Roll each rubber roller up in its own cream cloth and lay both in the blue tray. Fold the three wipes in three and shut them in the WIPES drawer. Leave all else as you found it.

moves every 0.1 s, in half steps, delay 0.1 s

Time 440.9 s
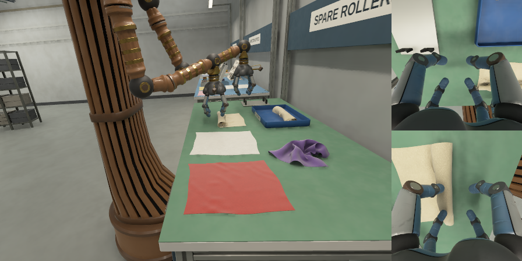C520 R522577537501600500434500575086t500446679i552500679m500552679r447500679e434527482 L573561592500600500566500425070t500545679i544500679m500455679r456500679e473519602

R516504497
R516506497t500501500
R516506497r498499501
R516508497r498499501
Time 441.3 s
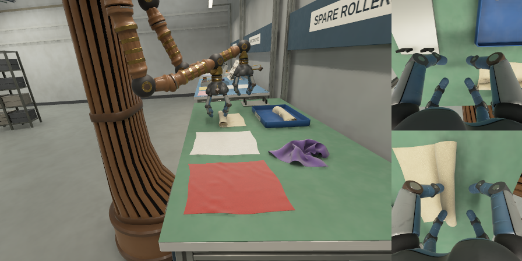C520 R526578537501600501434500575087t500446679i552500679m500552679r448500678e437526484 L573561592500600500566500425070t500545679i544500679m500455679r456500679e473519602

R514508497
R506506498t500501499
hold
Rr501500500 L498498498
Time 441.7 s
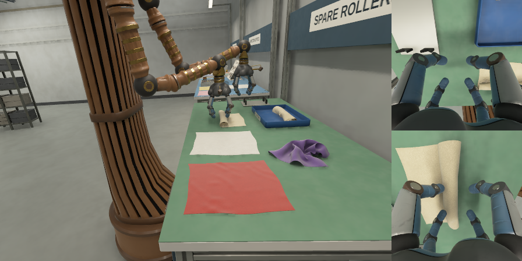C520 R528579537500600500434500575086t500447679i552500679m500552679r446499679e438526486 L573561592500600500566500425070t500545679i544500679m500455679r456500679e473519602

hold
R500498498
hold
Rr500501500
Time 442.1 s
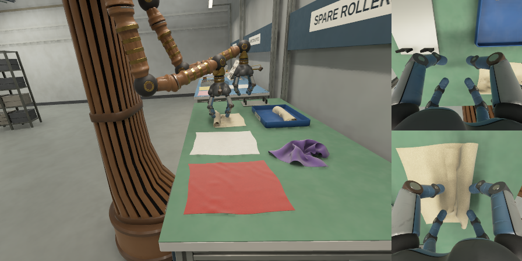C520 R529579537500600500434500575086t500447678i553500679m500553679r447499679e439526486 L573561592500600500566500425070t500545679i544500679m500455679r456500679e473519602

hold
hold
R508498498
R516496497500498498500
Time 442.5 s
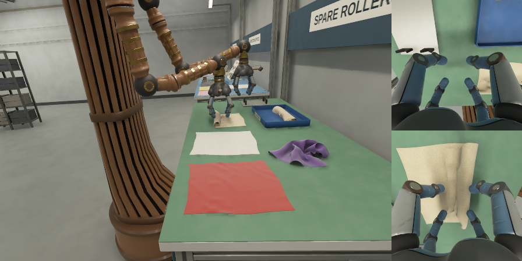C520 R529579537500600500434500575086t500447678i553500679m500553679r447500679e439526486 L573561592500600500566500425070t500545679i544500679m500455679r456500679e473519602

R518496497500500496500
R516498497m499500500
R514498497500500496500i499499500
R514498497
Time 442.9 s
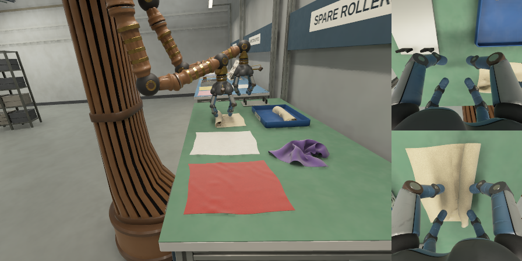C520 R533578537502600500434501575086t500447678i553501678m501553679r447500679e441526488 L573561592500600500566500425070t500545679i544500679m500455679r456500679e473519602

R514500497500500496500i499498501
R514500497500500496500
R514500497500500494500m499500501
R516502497
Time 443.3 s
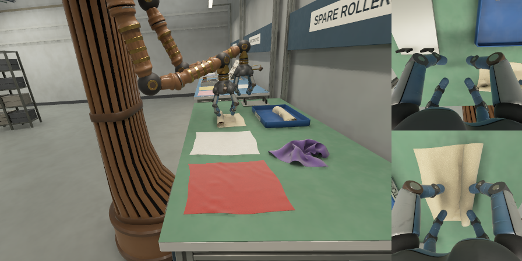C520 R536577536503600500434503575086t500447678i552500679m500553679r447500679e443525489 L573561592500600500566500425070t500545679i544500679m500455679r456500679e473519602

R516502497500500496500
R516504497500500496500i501499501
R514504497500500494500e501498510
R514506497
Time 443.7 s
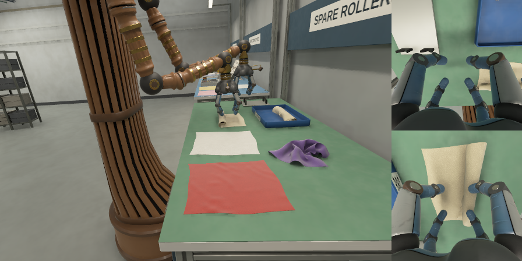C520 R540576536505600499434504575085t500447678i552499679m500552679r447500679e444525491 L573561592500600500566500425070t500545679i544500679m500455679r456500679e473519602

R512508497500500496500
R514508495500500494500
R514508497m499503501
R512510497500500494500i503501501
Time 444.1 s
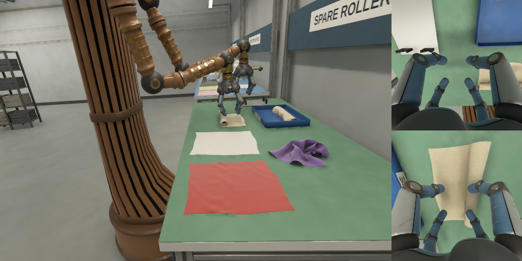C520 R544576536507600500434505575084t500447678i551498679m499551679r447500679e445524493 L573561592500600500566500425070t500545679i544500679m500455679r456500679e473519602

R512510497i503502501
R510508497500500496500m501505501
R504508498i504503501
R498506498i505503500m502506501
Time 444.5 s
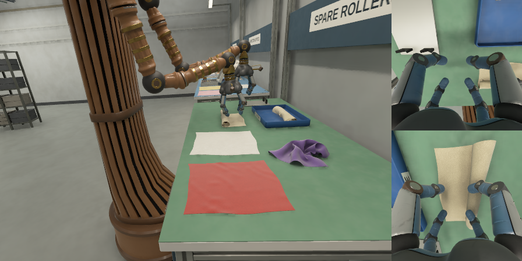C520 R547577536509600500434507574083t500447678i551498679m499550678r447500679e447524494 L574561592500600500566500425070t500545679i544500679m500455679r456500679e473519602

Ri505504500
hold
Ri504503501m501506502
hold
